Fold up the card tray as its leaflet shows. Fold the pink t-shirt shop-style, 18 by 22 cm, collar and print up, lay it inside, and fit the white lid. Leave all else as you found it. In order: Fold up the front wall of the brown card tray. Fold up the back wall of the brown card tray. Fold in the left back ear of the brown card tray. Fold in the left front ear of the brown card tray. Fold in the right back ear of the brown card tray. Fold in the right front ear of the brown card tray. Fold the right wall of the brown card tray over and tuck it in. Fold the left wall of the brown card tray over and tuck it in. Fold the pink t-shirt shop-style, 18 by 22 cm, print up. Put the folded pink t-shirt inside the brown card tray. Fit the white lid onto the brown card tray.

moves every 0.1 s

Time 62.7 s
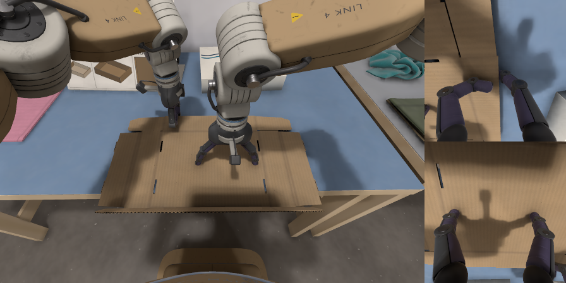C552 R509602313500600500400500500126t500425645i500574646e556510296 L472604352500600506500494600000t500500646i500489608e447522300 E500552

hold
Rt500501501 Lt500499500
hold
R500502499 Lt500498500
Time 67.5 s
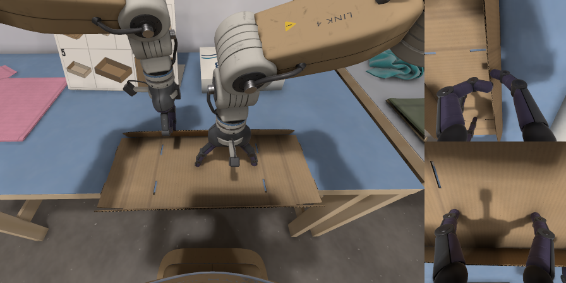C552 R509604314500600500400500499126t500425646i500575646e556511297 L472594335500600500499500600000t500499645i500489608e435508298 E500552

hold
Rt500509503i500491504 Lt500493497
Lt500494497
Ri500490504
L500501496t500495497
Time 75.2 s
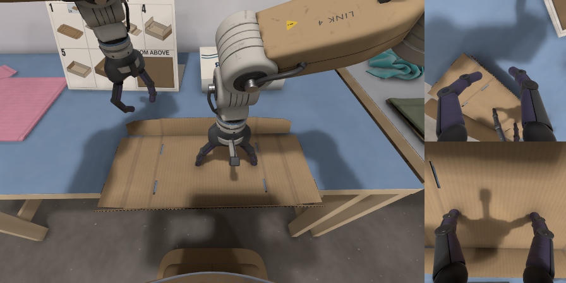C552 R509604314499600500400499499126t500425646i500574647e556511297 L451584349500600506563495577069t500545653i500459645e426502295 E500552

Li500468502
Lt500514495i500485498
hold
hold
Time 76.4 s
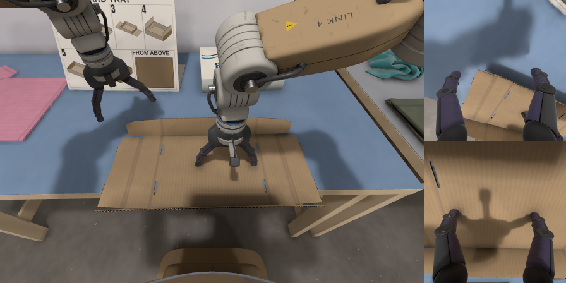C552 R509604314500600500400500499126t500425646i500574647e556511297 L439586347499599511588495547126t500575646i500426647e413502293 E500552

L482503496501518502500
Rt500512505 L482503496502518502500e480505496
L485506497502518502500e481509498
L488511499501516502500e487512501
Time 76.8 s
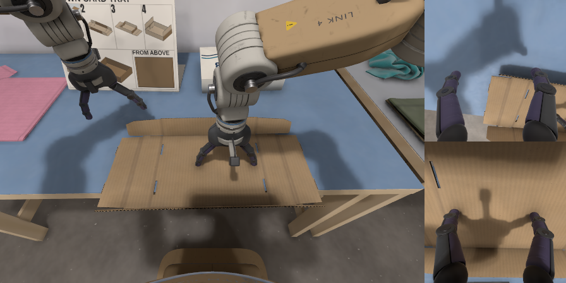C552 R509604314500600500400500499126t500425646i500574647e556511297 L431589346500599514598497521126t500575646i500426647e405504291 E500552

Rt500512504 L493517502500513502500e494515505
L497521505500511502500
L500519504501508501500
L501515503501505501500
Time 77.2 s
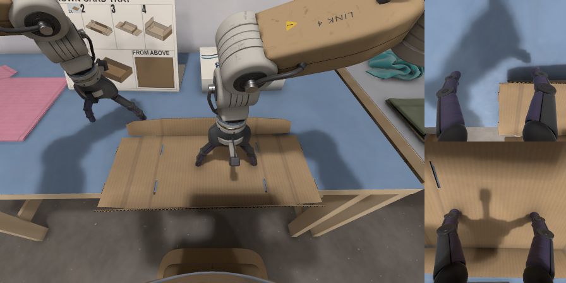C552 R509604314500600500400500499126t500425646i500574647e556511297 L429597348500599514600499504126t500575646i500426647e403509293 E500552

Rt500511504 L500507501
L501501500500501500500
Rt500511503
hold
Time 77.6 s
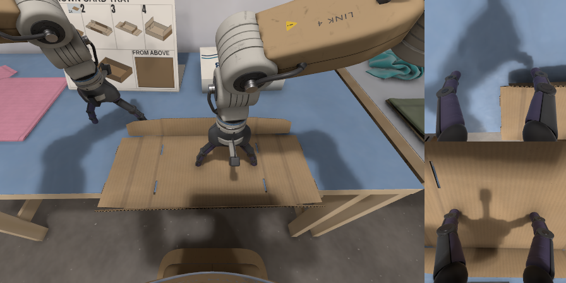C552 R509604314500600500400500499126t500425646i500574647e556511297 L429600348500599514600500502126t500575646i500426647e403511294 E500552

hold
Rt500511504 L500497497
L499496494
Ri500484504 L499494490
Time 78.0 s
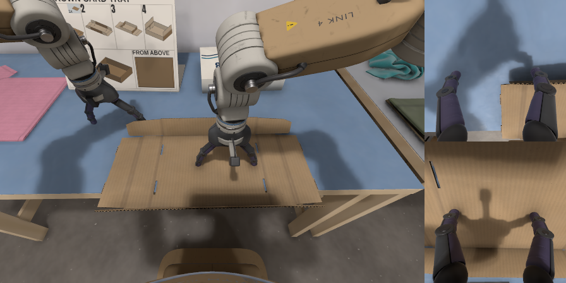C552 R509604314499600500400499499126t500425646i500574647e556511297 L428599347500599514600500502126t500575646i500426647e402510293 E500552

L500494488
L500494486
Ri500484505 L500494486500500501500
L502493486
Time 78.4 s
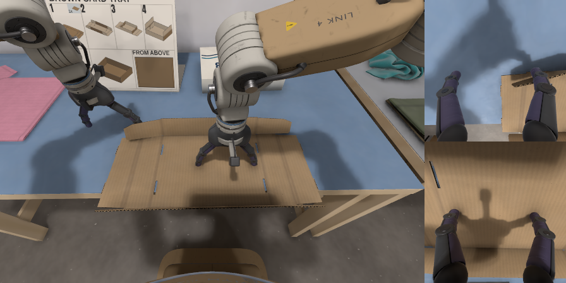C552 R509604314500600500400500499126t500425646i500574646e556511297 L428597341499599515600500502126t500575646i500426647e399508291 E500552

L504494486
L505494487
L506494487
L508495488
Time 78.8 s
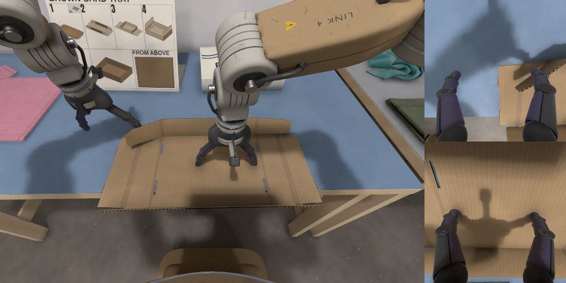C552 R509604314500600500400500499126t500425646i500574646e556511297 L430594336499599515600500502126t500575646i500426647e397506289 E500552

L509496489t500499501
L510496489
L510496490
Ri500484506 L512496491
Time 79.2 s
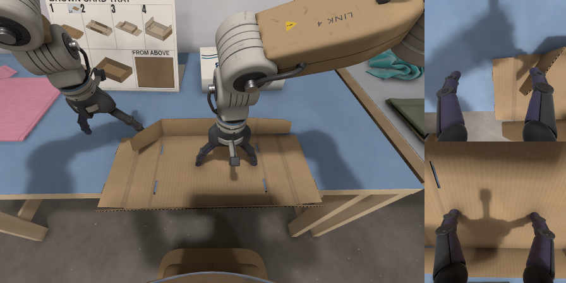C552 R509604314500600500400500499126t500425646i500574646e556511297 L434593332499599515600500502126t500573647i500426647e397505288 E500552

L513496492t500501499
L513497493
L513498493t500502499
L514498494t500502499
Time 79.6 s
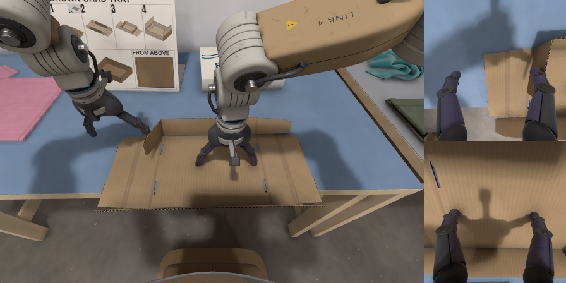C552 R509604314499600500400499499126t500425646i500574647e556511297 L439592329499599515600500502126t500574646i500426647e399504289 E500552

L514498494t500502499
L514499495
Rt500510503i500485504 L514500496
L514500499
